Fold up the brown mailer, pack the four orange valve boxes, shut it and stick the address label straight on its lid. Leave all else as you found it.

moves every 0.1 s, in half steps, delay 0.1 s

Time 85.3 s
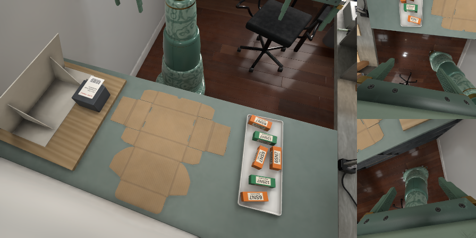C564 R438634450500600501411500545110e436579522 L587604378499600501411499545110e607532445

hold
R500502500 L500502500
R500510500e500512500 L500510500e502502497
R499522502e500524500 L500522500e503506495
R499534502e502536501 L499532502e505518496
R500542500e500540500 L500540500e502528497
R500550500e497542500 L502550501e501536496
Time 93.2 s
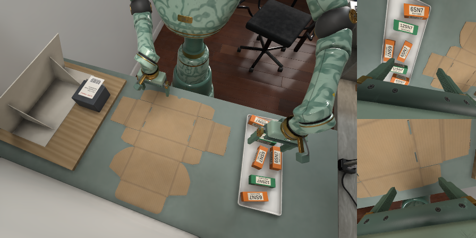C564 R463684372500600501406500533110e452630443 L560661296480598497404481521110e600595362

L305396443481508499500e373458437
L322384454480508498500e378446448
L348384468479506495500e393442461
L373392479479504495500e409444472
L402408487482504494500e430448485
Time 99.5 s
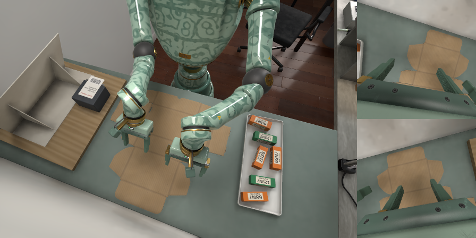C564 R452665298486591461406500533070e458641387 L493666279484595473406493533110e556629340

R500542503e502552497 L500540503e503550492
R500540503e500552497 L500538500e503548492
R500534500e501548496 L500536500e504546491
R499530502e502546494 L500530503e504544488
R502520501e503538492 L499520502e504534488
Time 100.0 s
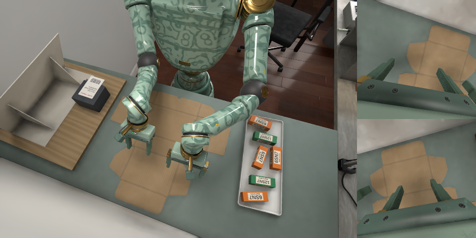C564 R452676299486591461406500533070e459655387 L493677279483595473406493533110e557642338

Re501522496 L500508500e503518492
hold
L500498503
hold
hold
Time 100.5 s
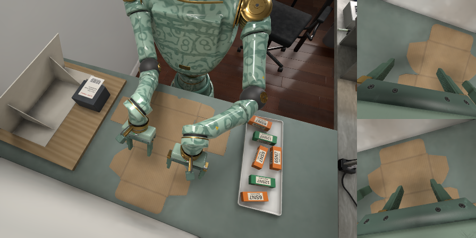C564 R452679299486591460406500533070e459660385 L493679280483595473406493533110e558647337

hold
Re489502502
Re464504499
Re441504497
Re430498495
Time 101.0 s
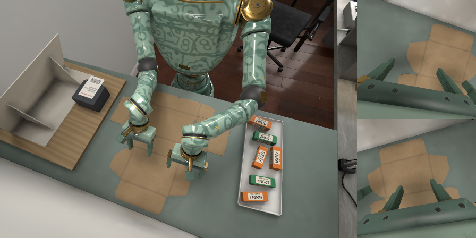C564 R452679299486591460406500533070e456660385 L493679280483595473406493533110e558647337

R500498500498498499500e429490494
Re427484492
Re425474491
Re429466489
Re430456487
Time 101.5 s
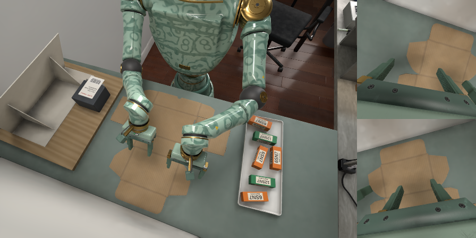C564 R452679298486590460405500533070e438657384 L493680280483595473406493533110e558647337

R502500501e435448488
Re440440487
Re448436487
R500498503501500498500e458438490
R499498502e476458493
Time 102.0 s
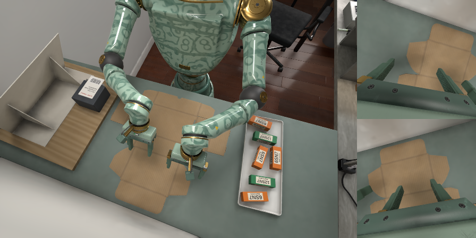C564 R452679298486590460405500533070e422644380 L493680280483595473406493533110e558647337

hold
hold
hold
R496536485 L492534487500500497500
R490574469 L482570473501502496500
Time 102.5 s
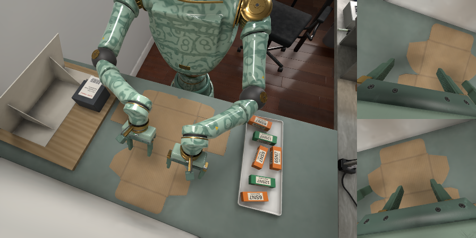C564 R452679298486591460406500533070e418638380 L493680280483595473406493533110e558647337

R488594462 L476588468
R489588463 L476582468502502497500
R495566477 L483564478
R497540490 L489544487500502497500
R500524497 L493528495
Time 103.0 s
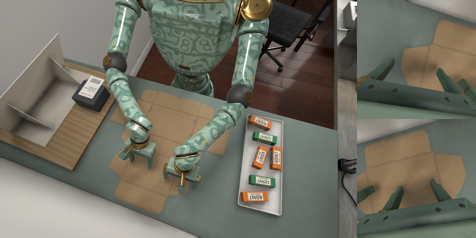C564 R449698290486591461406500533070e428644378 L488698273486596476406495534110e546647339

R500518500 L496518499
R500512500 L500510500499500502500
hold
hold
R500516500 L493508503
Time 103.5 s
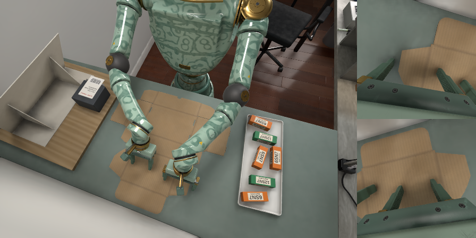C564 R449702290486590459406500533070e430645378 L487702272487596474406497535110e543647339

R500520500 L488506504
L483504507
L481502506
hold
L493500500
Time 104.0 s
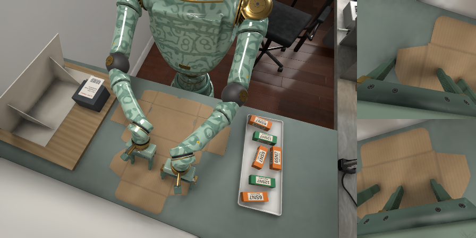C564 R449702290486590459406500533070e430645378 L485702273487596475406497535110e542647340

hold
hold
L493502500502500501500
L488502499
hold
L488502499
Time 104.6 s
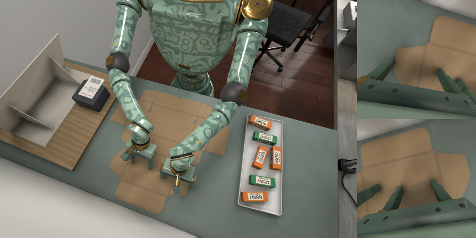C564 R449702290485590459406500533070e430645378 L485702273487596475406496534110e540646340

hold
hold
L487494501
L484484501
L483476503
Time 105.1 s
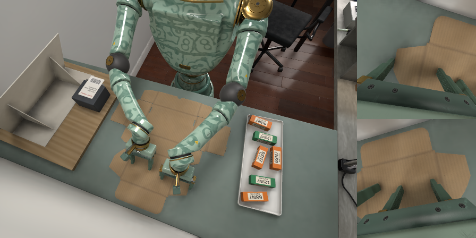C564 R449702290485590459406500533070e429645378 L484702273488596475406497534110e540646340

L480472503
L477470505501502506500
L473466508503502507500
L469466510503502510500
L465466512504502512500
